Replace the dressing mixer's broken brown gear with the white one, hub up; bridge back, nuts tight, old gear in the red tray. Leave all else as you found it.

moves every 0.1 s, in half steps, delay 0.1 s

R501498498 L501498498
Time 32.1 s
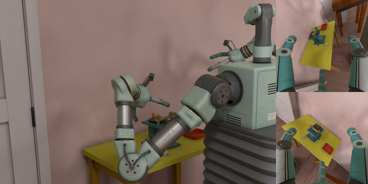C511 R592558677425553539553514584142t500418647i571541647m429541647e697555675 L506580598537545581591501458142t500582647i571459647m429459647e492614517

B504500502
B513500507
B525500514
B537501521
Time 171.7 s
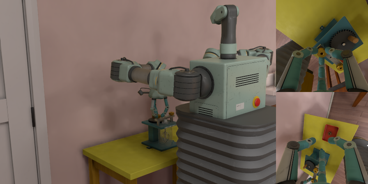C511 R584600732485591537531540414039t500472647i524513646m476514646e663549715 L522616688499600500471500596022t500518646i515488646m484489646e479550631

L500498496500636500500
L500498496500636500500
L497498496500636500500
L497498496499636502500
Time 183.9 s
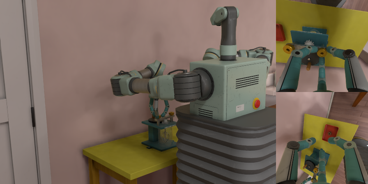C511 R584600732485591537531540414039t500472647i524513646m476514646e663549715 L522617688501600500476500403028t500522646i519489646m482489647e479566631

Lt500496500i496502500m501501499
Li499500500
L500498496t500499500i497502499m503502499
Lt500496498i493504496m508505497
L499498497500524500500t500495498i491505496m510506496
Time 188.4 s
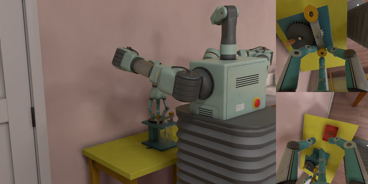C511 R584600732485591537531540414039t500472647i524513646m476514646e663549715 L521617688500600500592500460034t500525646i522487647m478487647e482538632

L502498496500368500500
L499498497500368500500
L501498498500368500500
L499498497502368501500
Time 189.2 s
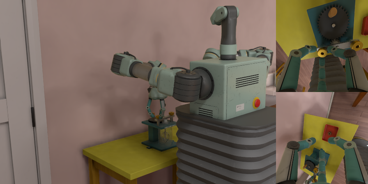C511 R584600732485591537531540414039t500472647i524513646m476514646e663549715 L522617688500600500540500591035t500525646i522487647m478487647e481544632

L499498497501368498500
L499498497500368500500
L500498496500368500500
L502498496500368500500
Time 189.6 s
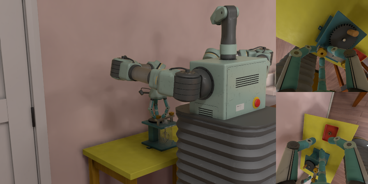C511 R584600732485591537531540414039t500472647i524513646m476514646e663549715 L521617688500600500473500596035t500525646i522487647m478487647e480548631

L502496496502368501500
L499498497502368501500
L499498497500368500500
L499498497500368500500
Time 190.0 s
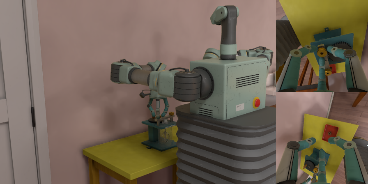C511 R584600732485591537531540414039t500472647i524513646m476514646e663549715 L522617688500600500413500549035t500525646i522487647m478487647e479552631

L500496496500368500500
L502498496500368500500
L500498496500368500500e502538501
L499498497500392500500t500496500i495503500m505503500
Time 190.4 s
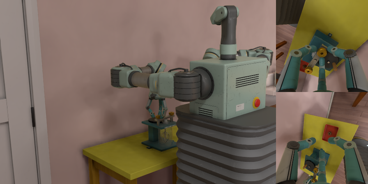C511 R584600732485591537531540414039t500472647i524513646m476514646e663549715 L522617688500600500407500464035t500525646i522487647m478487647e479558631

L499498497502434501500
Lt500496501i495503500m505503500
Lt500496501i495503500m505503500
Lt500495500i499500499m503501499
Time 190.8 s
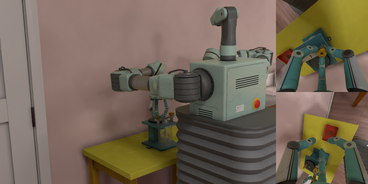C511 R584600732485591537531540414039t500472647i524513646m476514646e663550715 L522617688499600500421499439025t500521647i518490647m482490647e479561631

Lt500494499m501500499
Lt500496498i494503497m506503497
Lt500494497i489506496m510506496
L501496498500524500500t500491495i484509493m515509493
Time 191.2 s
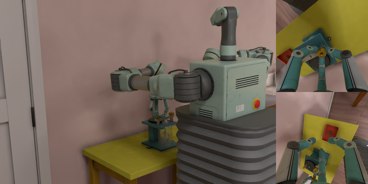C511 R584600732485591537531540414039t500472647i524513646m476514646e663550715 L521617688499600500421499439023t500519647i518490647m483490647e479561631

L501496498500570500500t500490495i484510492m516509492
L499496497500610500500t500489495i484509492
L500496496500634500500
L500496496500640500500
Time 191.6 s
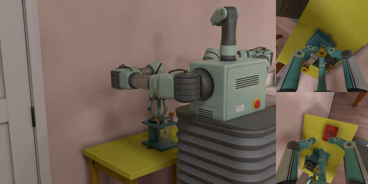C511 R584600732485592537531540414039t500472647i524513646m476514646e663550715 L522617688499600500403499477021t500519646i517491647m484491647e479558631

L500496496500642500500
L500496496500640500500
L499496497500640500500
L499496497499642502500
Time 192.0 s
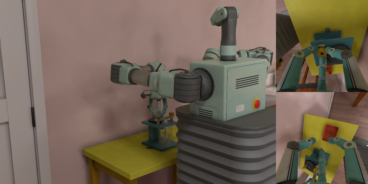C511 R584600732485592537531540414039t500472647i524513646m476514646e663550715 L522617688500600500417500556021t500519646i517491647m484491647e479553631

L499496497499642502500
L499496497500642500500
L499496497500640500500
L499496497500630500500
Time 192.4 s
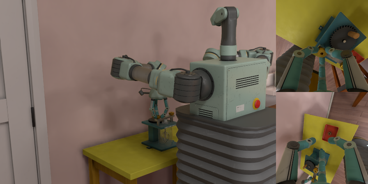C511 R584600732485591537531540414039t500472647i524513646m476514646e663550715 L522617688500600500487500599021t500519646i517491647m484491647e480547632

L500496496500610500500
L499496497500590500500
L499496497500578500500
L499496497500576500500
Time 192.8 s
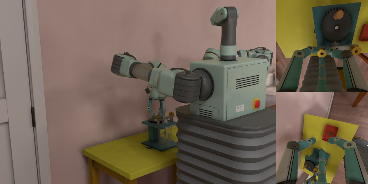C511 R584600732485591537531540414039t500472647i524513646m476514646e663550715 L522617688500600500549500587021t500519646i516491647m484491647e481544632

L500496496500574500500
L500496496500574500500
L500496496500574500500i485509492m516506492
L500496496500566500500
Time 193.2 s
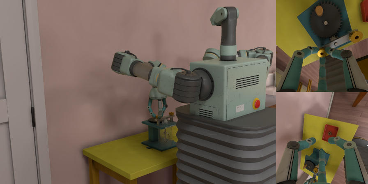C511 R584600732485591537531540414039t500472647i524513646m476514646e663550715 L522617688500600500581500558022t500519647i516490647m483492647e481542632

L500496496500552500500
L499496497500536500500i486510492m518504492
L499496497500528500500
L500496496502526501500
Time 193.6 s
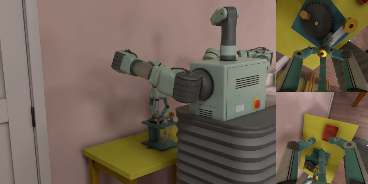C511 R584600732485592537531540414039t500472647i524513646m476514646e663550715 L522617688500600499595500531022t500519646i515489647m482493647e482541632

L500496496502526501500i487511492m519502492
L500496496500526500500
L499496497500524500500i488513493
L499496497500524500500
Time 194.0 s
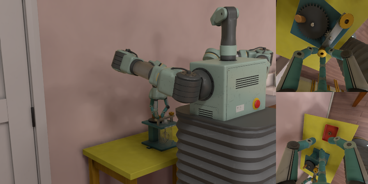C511 R584600732485591537531540414039t500472647i524513646m476514646e663550715 L522617688500600500599500517021t500519646i515489647m483493647e482540632

L499496497500524500500
L500498496500498500500
Li489514492m520501491
hold
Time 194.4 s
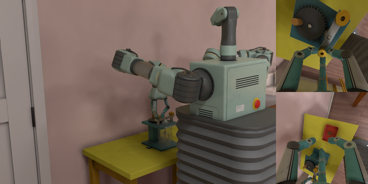C511 R584600732485591537531540414039t500472647i524513646m476514646e663550715 L522617688500600500599500511021t500519646i515490647m483492647e482540632

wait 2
Lt500491496i490510494m513504494
Lt500497499i496504498m506501498
Lt500501500i501500500m499500500
Lt500502500i502499500m499499500
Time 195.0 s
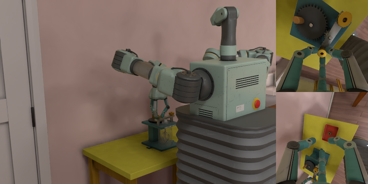C511 R584600732485591537531540414039t500472647i524513646m476514646e663550715 L522617688500600500599500513023t500519647i516489647m483492647e482540632

Lt500503500i503499500m498498500
L499494497t500500499i500501500m501499500
L499478497t500503500i503499500m497498500
L498458495t500511500i510495500m490494500
L490440484505500503500t500516500i515492499m486491499
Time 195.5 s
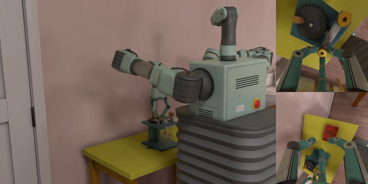C511 R584600732485591537531540414039t500472647i524513646m476514646e663550715 L521617688500600500599500512027t500522646i518489647m481490647e482539632

L475432468511500505500m488492500
L452442442520498509500m493495500
L430456418529496514500
L417472403535494514500i501500500
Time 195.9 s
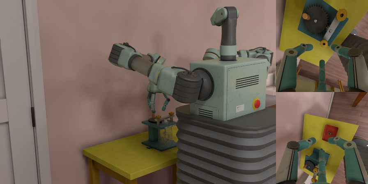C511 R585600732485592537531540414039t500472647i524513646m476514646e663550715 L516606682496600507599503513059t500537646i533481646m468482647e474530621

L413476399535494514500
L420480407533494514500
L430482418529496514500
L448486438522496510500
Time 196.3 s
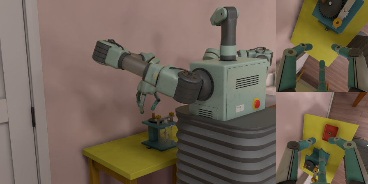C511 R584600732485591537531540414039t500472647i524513646m476514646e663550715 L503602669488596526598508517060t500538646i533481646m467481647e464528603

L462490453514498507500
L479492474
L491496487504500502500
hold
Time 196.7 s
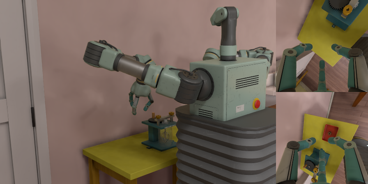C511 R584600732485591537531540414039t500472647i524513646m476514646e663550715 L495600660483592536598510520060t500538646i533481646m467481647e458528590

hold
hold
hold
hold
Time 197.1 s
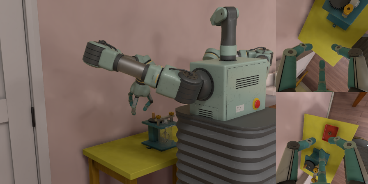C511 R584600732485592537531540414039t500472647i524513646m476514646e663550715 L495600660483592536597510520060t500538646i533481646m467481647e458528589

hold
hold
hold
hold
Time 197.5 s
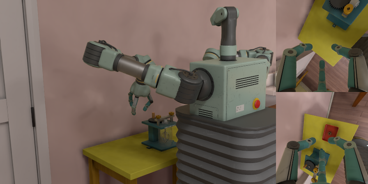C511 R584600732485591537531540414039t500472647i524513646m476514646e663550715 L495600660483592536597510520060t500538646i533481646m467481647e458528589

done
